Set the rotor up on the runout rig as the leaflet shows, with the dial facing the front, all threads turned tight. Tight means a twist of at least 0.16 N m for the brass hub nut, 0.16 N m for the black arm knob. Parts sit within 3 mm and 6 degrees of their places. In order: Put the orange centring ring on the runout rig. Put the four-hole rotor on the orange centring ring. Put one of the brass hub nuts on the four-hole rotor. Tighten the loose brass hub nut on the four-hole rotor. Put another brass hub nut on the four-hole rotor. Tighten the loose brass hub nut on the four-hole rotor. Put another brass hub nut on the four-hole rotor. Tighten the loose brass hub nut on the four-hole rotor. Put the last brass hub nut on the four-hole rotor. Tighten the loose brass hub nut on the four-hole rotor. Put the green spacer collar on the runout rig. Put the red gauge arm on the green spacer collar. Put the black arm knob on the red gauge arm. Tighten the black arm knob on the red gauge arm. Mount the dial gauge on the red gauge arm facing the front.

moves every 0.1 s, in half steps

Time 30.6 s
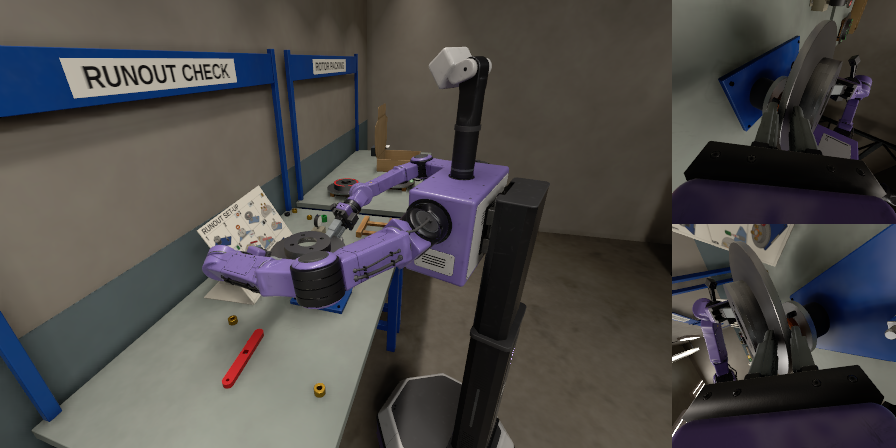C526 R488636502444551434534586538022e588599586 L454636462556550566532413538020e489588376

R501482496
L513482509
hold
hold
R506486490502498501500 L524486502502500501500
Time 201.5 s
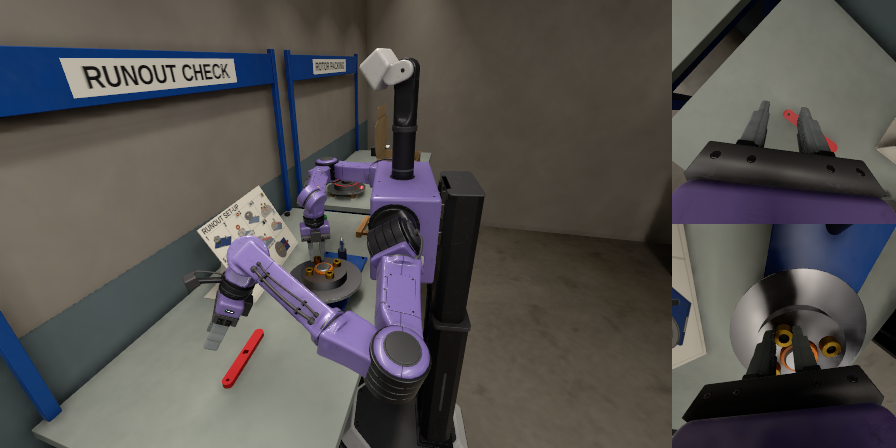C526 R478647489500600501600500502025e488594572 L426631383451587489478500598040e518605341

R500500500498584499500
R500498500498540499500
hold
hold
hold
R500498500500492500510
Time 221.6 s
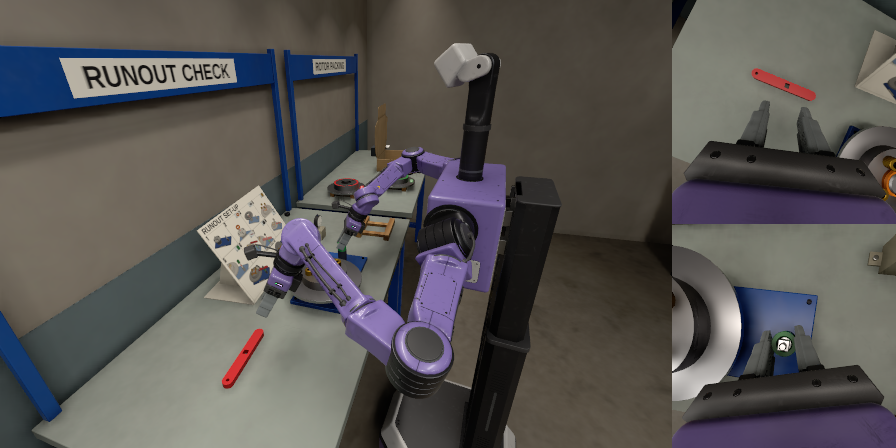C526 R497655524453588502504500600031e577591585 L450631408450587503506500600040e527604342

hold
R502504501498500499515
hold
R500502500500500500500
hold
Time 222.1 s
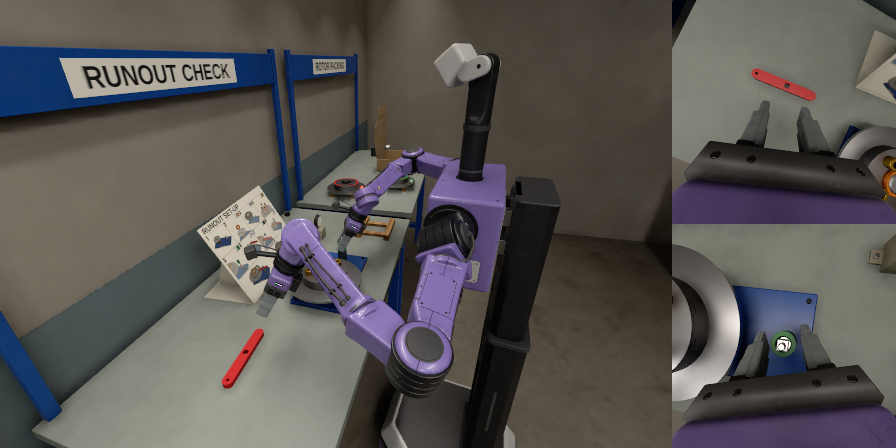C526 R497656524453588502504500600046e577591585 L450631408450587503506500600040e527604342

R501496498 L500500500497506500500
R503484500 L500498500477540502500
R504466501 L500496500455578503500
R510444501 L500496500439604503500
R515430505 L502496501436610503500
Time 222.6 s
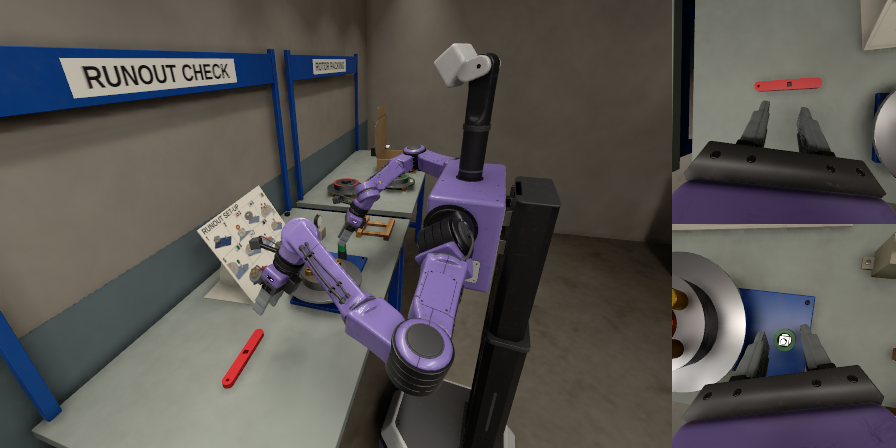C526 R498649524453588502504500600046e578589585 L450630408450587502551527582040e527603342

R528434532498506499500 L500494500435612505500
R542448562500514497500 L500496500439608503510
R555466595500524497500 L496508502463584494500
R561476610500530497500e605506525 L490522502489554482500
R565484617500534497500 L477540502505534475500
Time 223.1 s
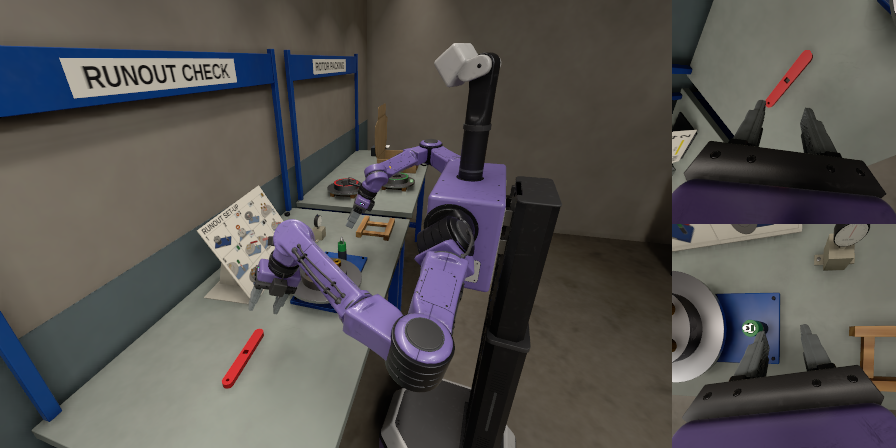C526 R509639542455589508519501598046e595585590 L449632408457590508589540522050e527600342

R564484619501534496500 L469554499509528474500
R566486620503536497500 L462562499512528474500
R566484620501536498500 L462564499514528475500
R566484620503536500500 L462562499515528476500
R566484620503536500500 L462562499517528477500
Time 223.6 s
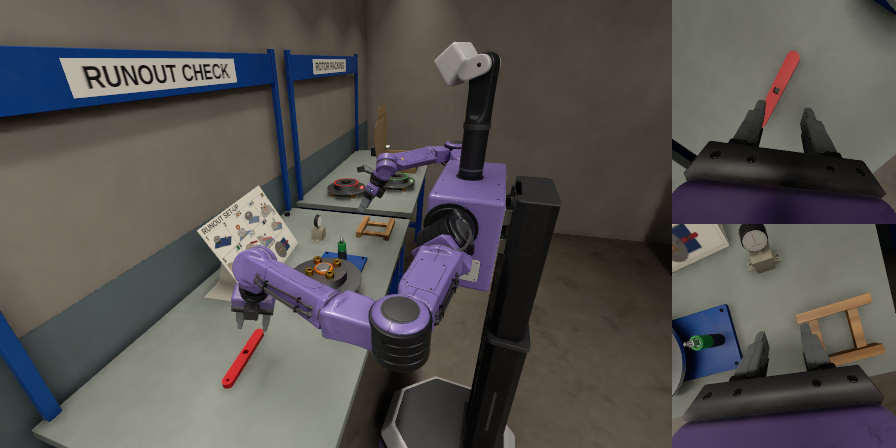C526 R524635569459589521545500589046e621587591 L441647408480595524598520503050e520592344

R566484620504536501500 L462560499518528479500
R566484620503536503500 L460560497518528479500
R565484617503536503500 L460560497520526480500
R561486610503536503500 L460558497521526481500
R548488589505530504500 L469548499523526483500
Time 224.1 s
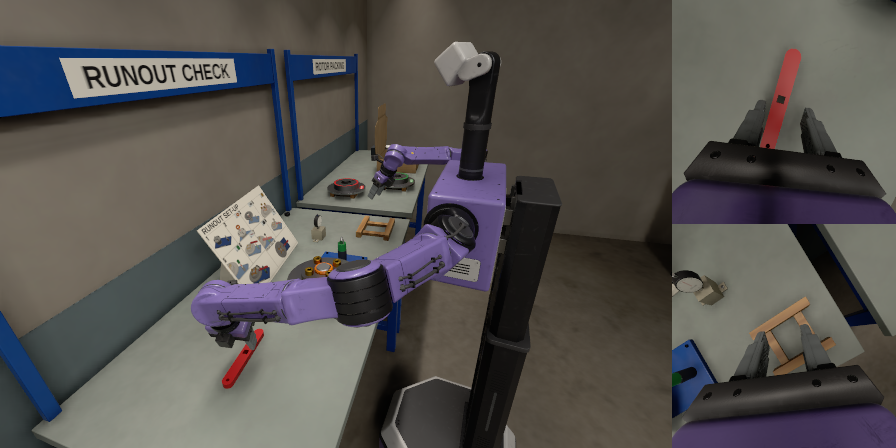C526 R538631595464588533568500574046e640591585 L432660407503591541598504483050e506582356

R533492560503522503500 L477534502523526483500
R518496531503514503500 L487518502516518490500
R507498514 L495508503508508497500
hold
hold
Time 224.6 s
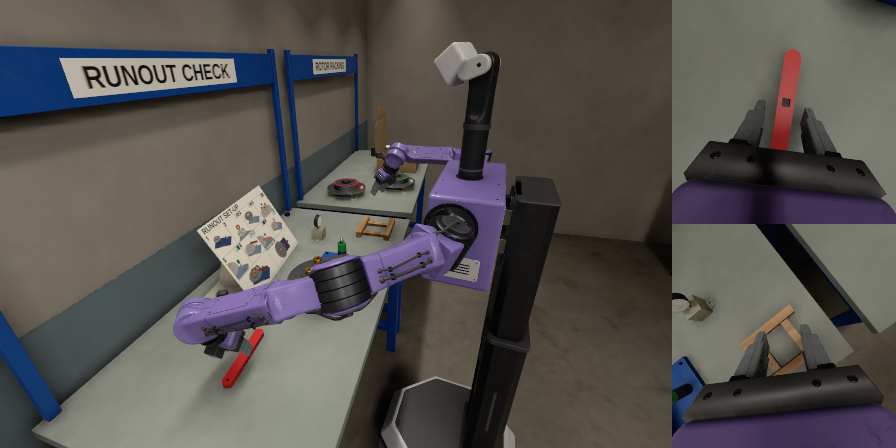C526 R541631600466586537574500568046e643593583 L429663408513587548596500473050e498584364

hold
L500508503
L502518507
L507532514501500498500
L510538516
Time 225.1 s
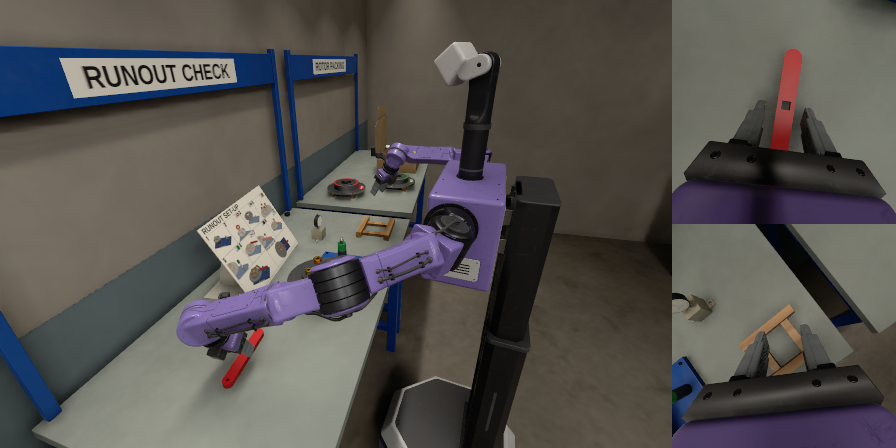C526 R541631600466586537574500568046e643593583 L430667410513587548596500473050e497585365

L510538516
L507528514500498500500
L503516508
hold
hold
hold
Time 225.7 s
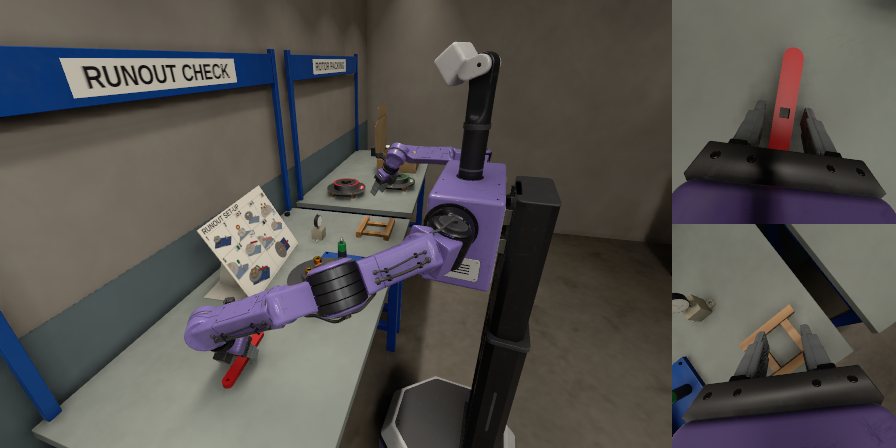C526 R541631600466586537574500568046e643593583 L431672412513587548597500474050e496587366

L500500500500500500467
hold
hold
hold
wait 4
L502484501
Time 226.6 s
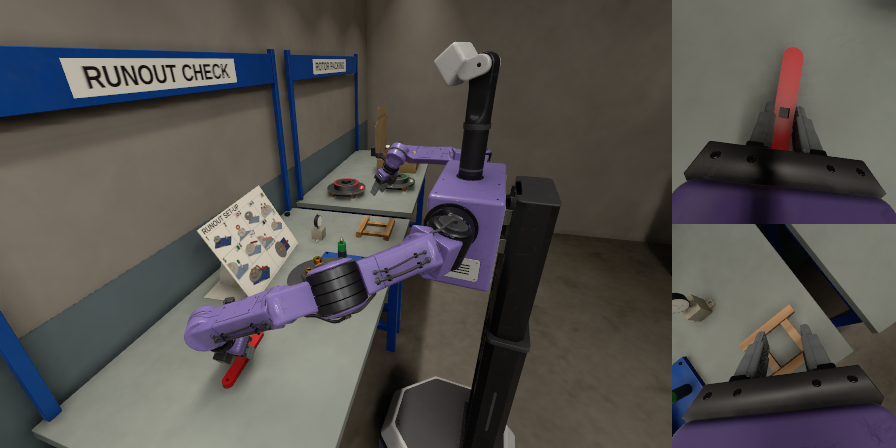C526 R541631600466586537574500568046e643593583 L431672412513587548597500474027e496587366

L503466505
L514438523
L529420543
L540406561500502500500
L546404572
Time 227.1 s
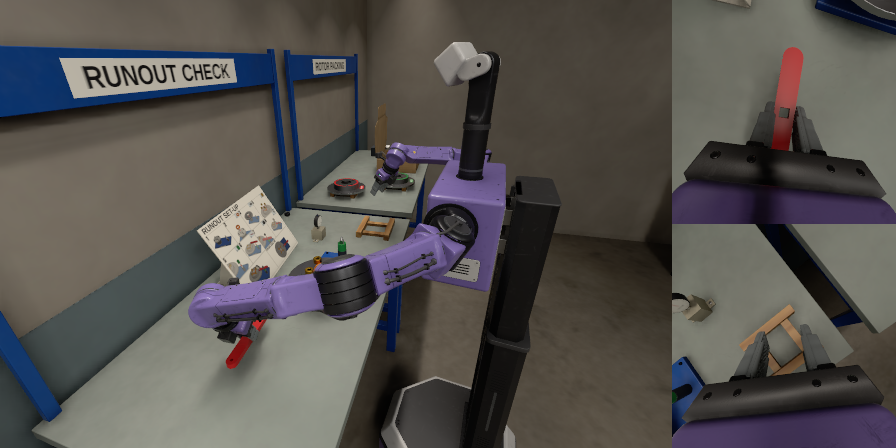C526 R541631600466586537574500568046e643593583 L435659418513587548597500474027e501581361

L547406577
L549412581501502498500
L553420588501504498500
L558430592
L563442599
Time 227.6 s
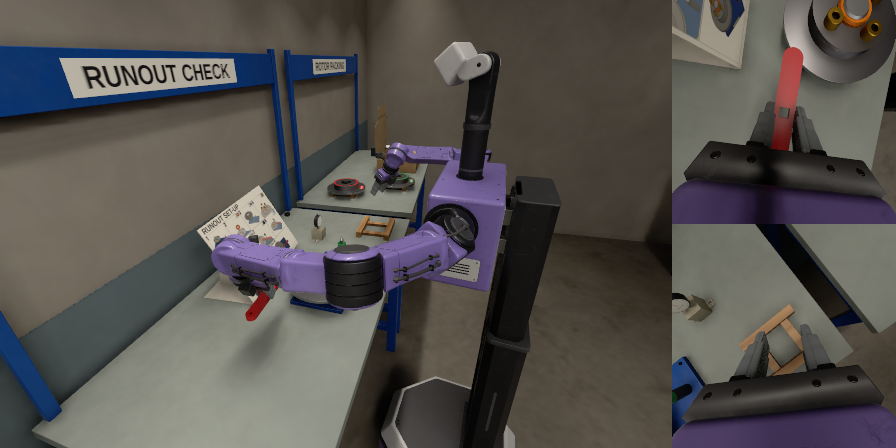C526 R541631600466586537574500568046e643593583 L447640438514587548596500472027e503575360

L564454603500502500500
L566466607
L566478607501502498500
L568488608501502498500
L568494608
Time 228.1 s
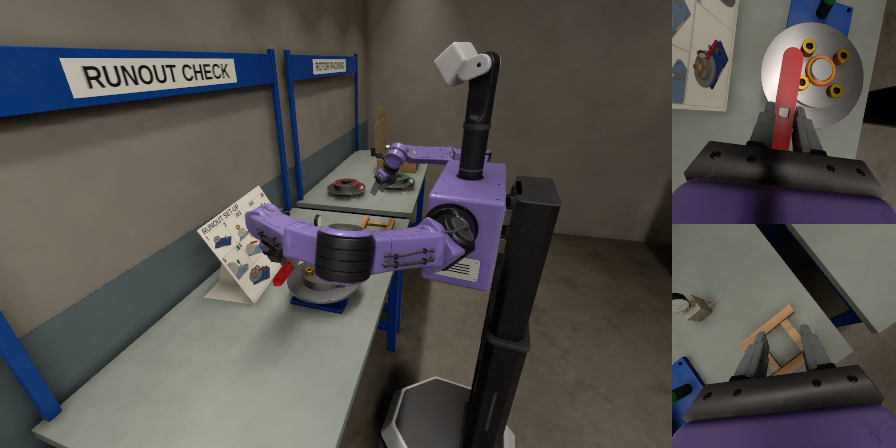C526 R541631600466586537574500568046e643593583 L462632462515587547596499471027e499569367

L569498610500504500500
L569500610
L568504611
L569508610503502500500e478476587
L568510611
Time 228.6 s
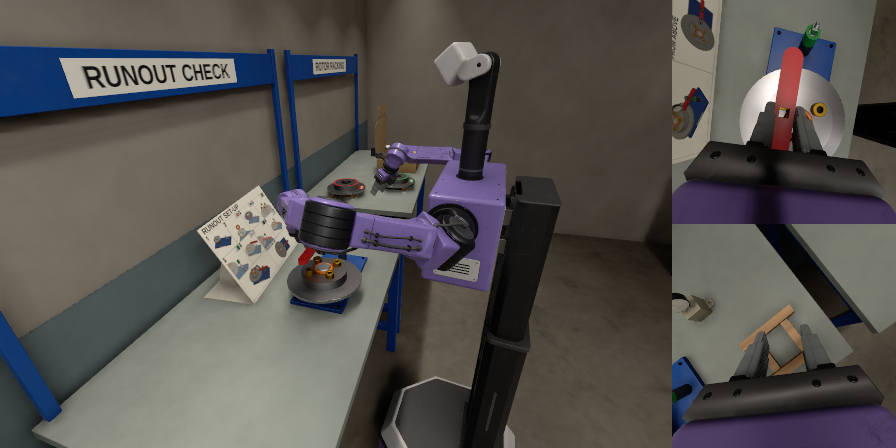C526 R541631601466586537574500568046e643593583 L477633487516587547595499469027e493563385

L568514608
L566516610502502501500
L565520609
L565522606503502500500
L561522598503502500500e503502600
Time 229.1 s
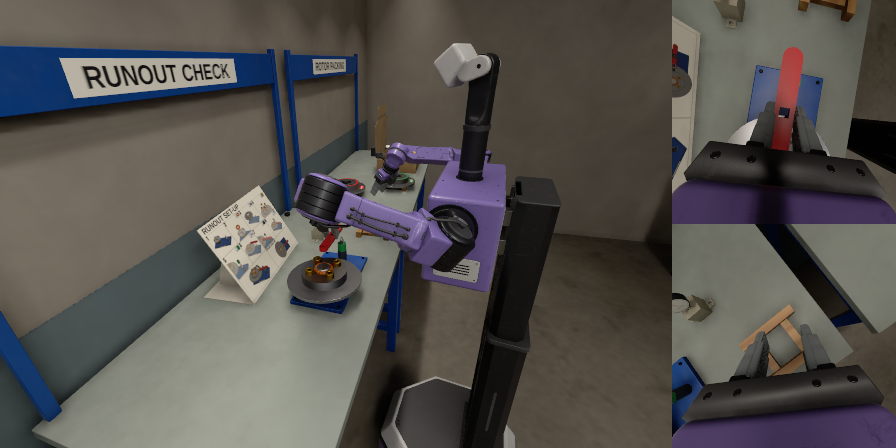C526 R541631601466586537574500568046e643593583 L492637512516587546595500467027e490561408

L547518577e507502580
L531512553e507502556
L515506526e502504528
L505500510e501502511
Le500500503
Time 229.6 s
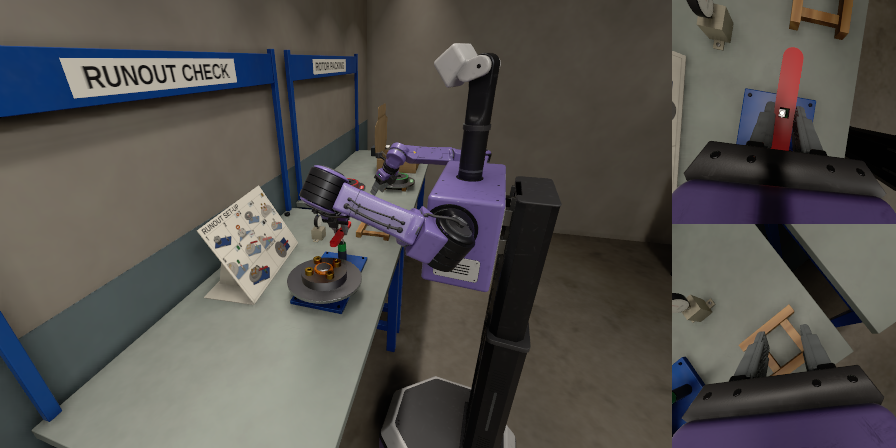C526 R541631601466586537574500568046e643593583 L500640524517587547594500467027e491561420

hold
hold
L500510500500502500500
L498520499
L500526497
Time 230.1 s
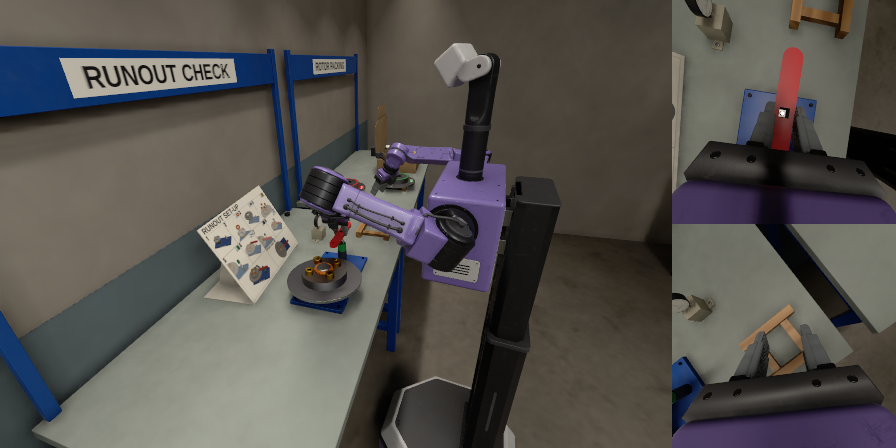C526 R541631601466586537574500568046e643593583 L499642524517587547594500466027e491562421

L500526497
L501524498
L500524500
L500524500
L500524500
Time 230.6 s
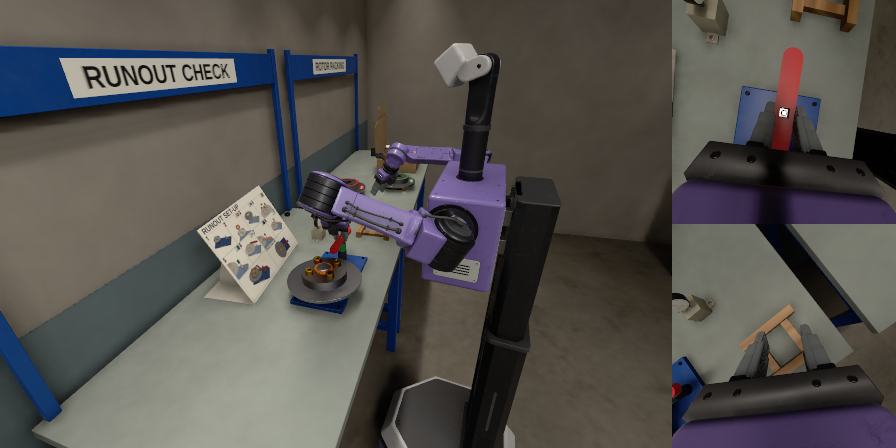C526 R541631600466586537574500568046e643593583 L499648524517587547594500466027e490565422

L500518500
hold
hold
L501502498500500500517
hold
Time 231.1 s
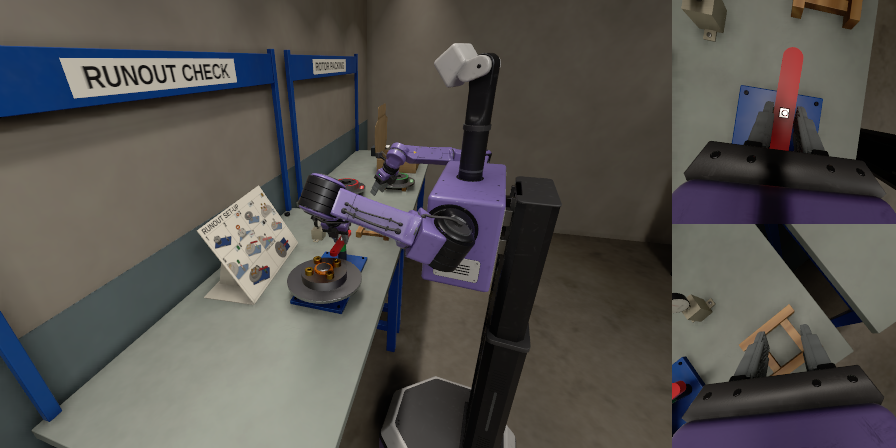C526 R541631601466586537574500568046e643593583 L499650524517586547594500466044e489566422

L500502500
hold
R502500501500500500503 L500498500
R502506513500502500500 L500486497
R504514530502506501500 L498470493498498499500
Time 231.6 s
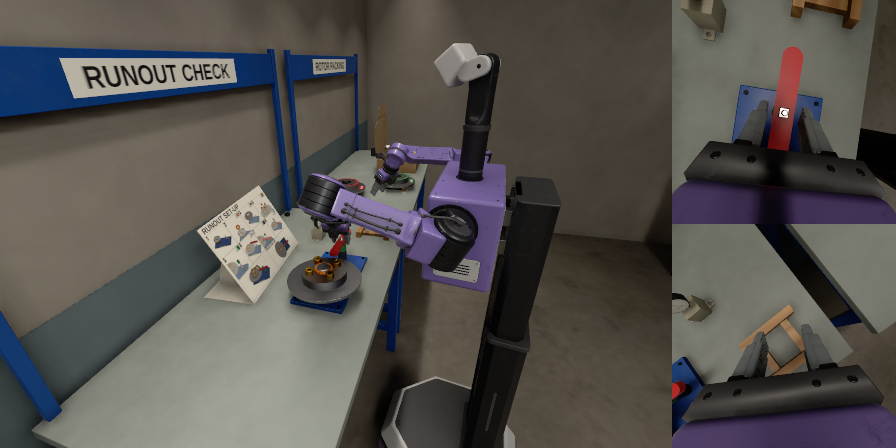C526 R542631601466586537574500567049e643593583 L499649524517586547594500466044e489566422

R507528556504510501500 L491454479493486499500
R509540582506514502500 L483448462489472498500e521442473
R513548601506516502500 L471454438484464497500e525436458
R514552610507516504500 L466466420484460497500
R514552612507516504500 L461474408486460498500
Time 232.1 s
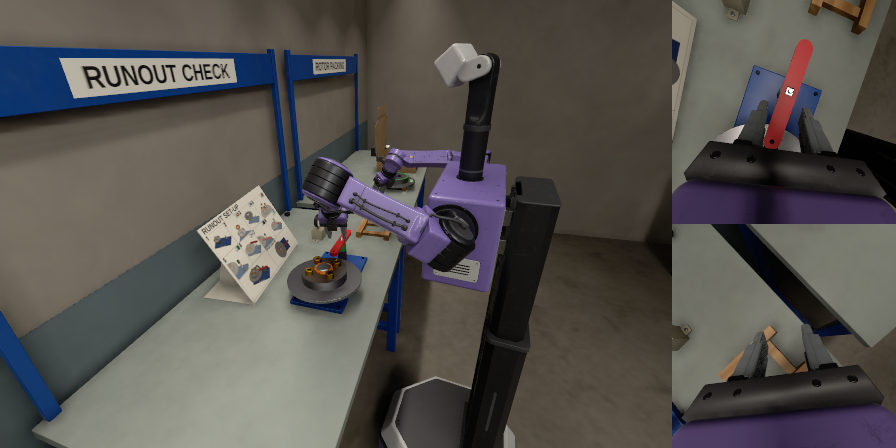C526 R543640620469585543580499559049e643594583 L495639514510590543599496486044e493554414

R511554613507516504500 L459480404486460498500
R514554612507516504500 L457482403489460498500
R514554612509516505500 L457486403489458498500e531462437
R513554614509516505500 L457488403489458501500
R513552614509516505500 L457490403489458501500
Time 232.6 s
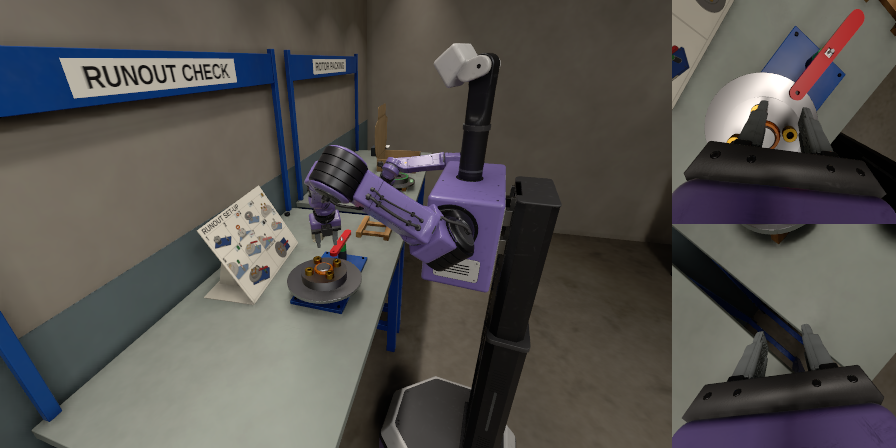C526 R546653646473581551587499549049e637593586 L486635491498593536598495519044e500545398

R514552610508516507500 L457492403490458502500
R512546600509514508500 L459494401492458501500
R509534579508512507500 L457496400492458503500
R507522553507508504500 L457496400493458505500e543480450
R503510527 L457496400493456505500e545480454
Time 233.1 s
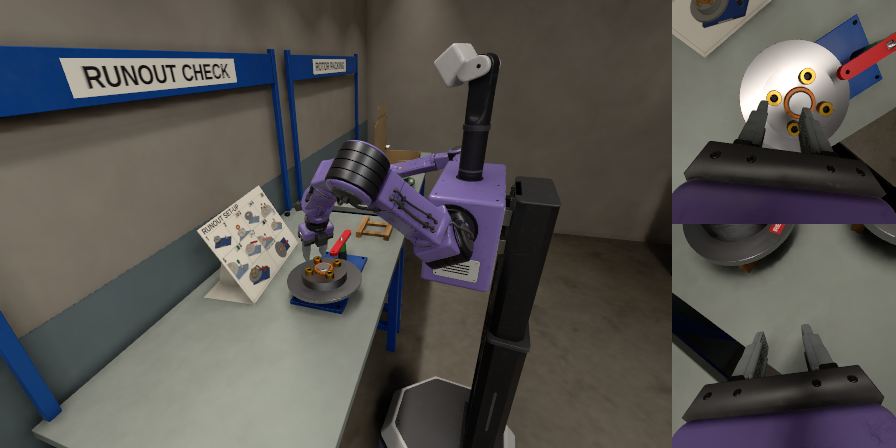C526 R548662667475577558592500539049e627592589 L476634469485595528587498550044e508541384

L459496401496456505500e545484454
R499500502502502501500 L459496401498456506500e543488456
L457498403498458506500e544490458
L462498412498462506500e539492467
L466498423498468506500e520524443
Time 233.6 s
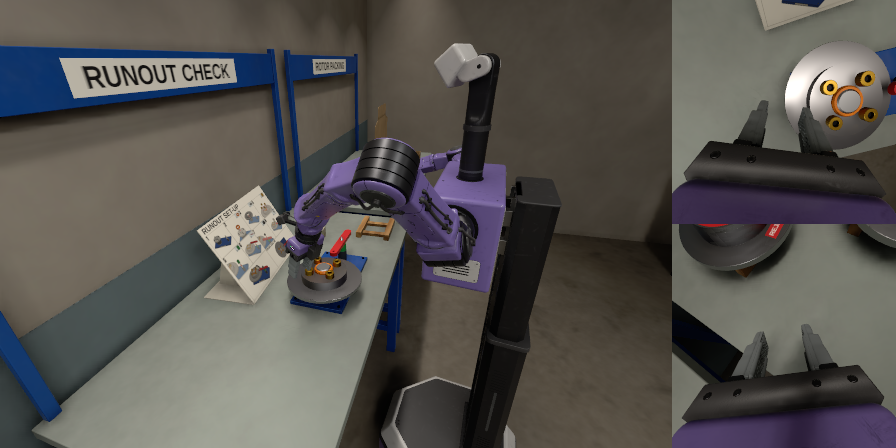C526 R549663668475577560593500538049e626592590 L467633447474594521566502576044e518539374

L472498431499472504500e494594397
L471498433500472506500e479666368
L466498429502470507500e484706375
L463498423502468510500e499718406
L461496416502464510500e514718438
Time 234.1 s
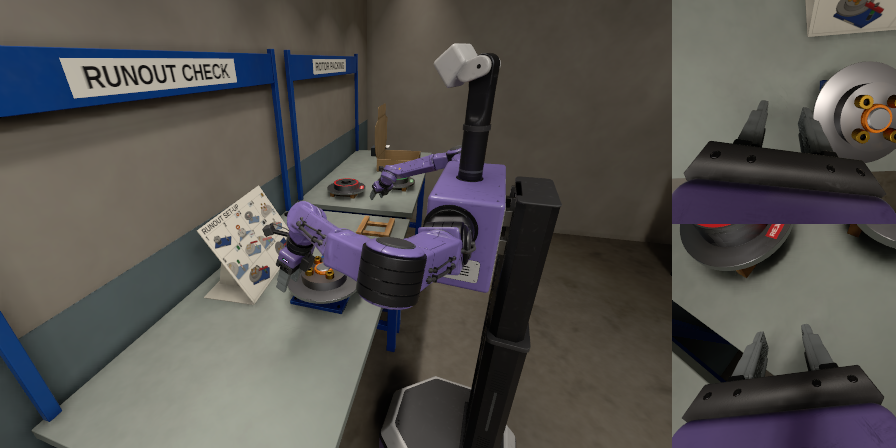C526 R548663668475576560592500538049e626592590 L460632431466593515547503588044e517574349

L461496411504460511500e530694465
L460496405504456511500e540646481
L463500402505456512500e547592488
L469498420505456512500e539548489
L479500445505462512500e528520492
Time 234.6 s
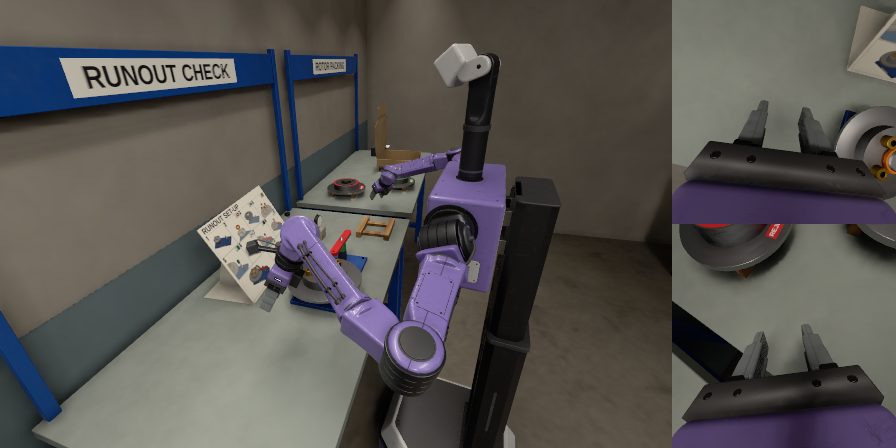C526 R549663668475576560593500538049e626592590 L452631412454588508517500599044e526606343

L488500471503476508500
hold
hold
hold
hold
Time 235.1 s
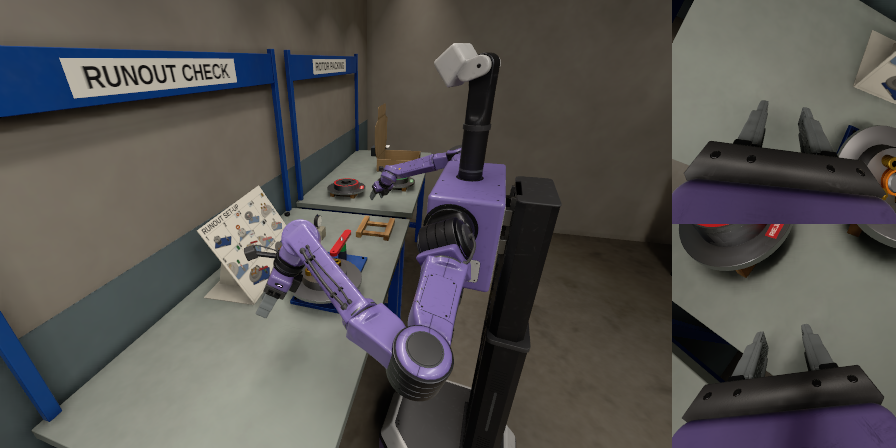C526 R549663668475576560593500538049e626592590 L450631408450587504506499600044e528607343

B503500505
B509500518
B517501536
R492502501 L496502499 B524501553
R489500498 B530502565
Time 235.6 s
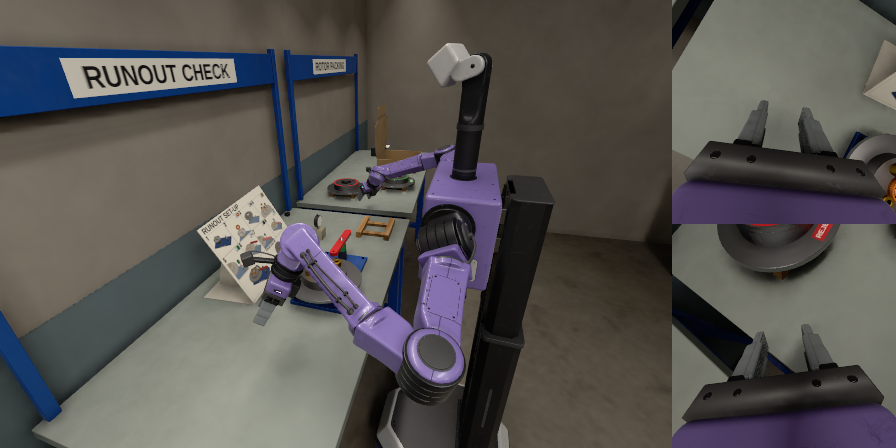C526 R526663666470576557589501546049e609592594 L449630399450586500498499600044e531607340

B534502572
R497498497 L500502497500498500500 B535503576
B535503574
R500500497500498500500 L503500497 B532503568
B527502556
